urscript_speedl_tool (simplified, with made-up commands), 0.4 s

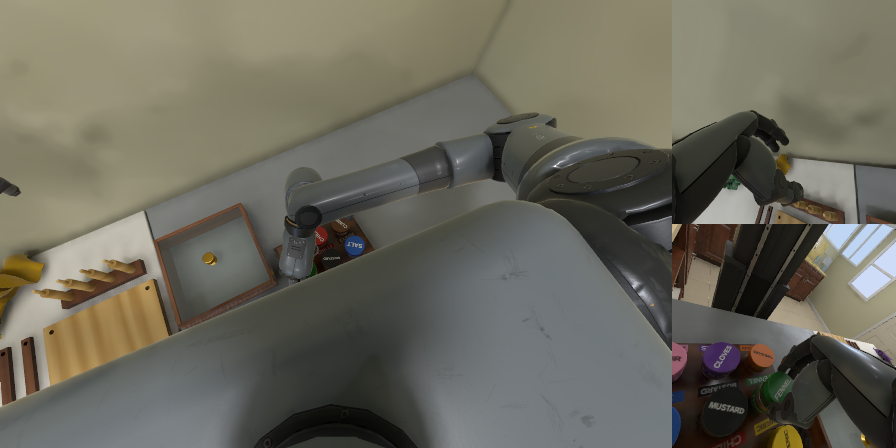R -69 658 139, -1 100 -1, -25 -1 -97, 43, tips 16 15 123, 26 74 125, 6 76 125, -14 43 57. L -531 380 222, -2 100 1, 91 2 -42, 58, tips 17 -10 123, 27 -84 125, 6 -84 124, -13 -40 67. Base. Head -23 69. Camera 749, 0 93 36, 100 0 0

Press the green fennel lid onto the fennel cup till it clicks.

right: speedl(in_tool([0.003, -0.002, 0.041, 0.00, 0.00, 0.00]), a=5)
right: rq_move(181)
right: set_thumb([0.003, 0.022, -0.010])
right: set_index([0.000, -0.012, -0.006])
right: set_middle([0.000, -0.012, -0.005])
right: set_ring([0.000, 0.000, 0.000])
left: speedl(in_tool([0.000, 0.000, 0.000, 0.00, 0.00, 0.00]), a=5)
left: rq_move(102)
left: set_thumb([0.000, 0.000, 0.000])
left: set_index([0.000, 0.000, 0.000])
left: set_middle([0.000, 0.000, 0.000])
left: set_ring([0.000, 0.000, 0.000])
set_base([0.000, 0.000, 0.000])
set_head([0.00, 0.00])
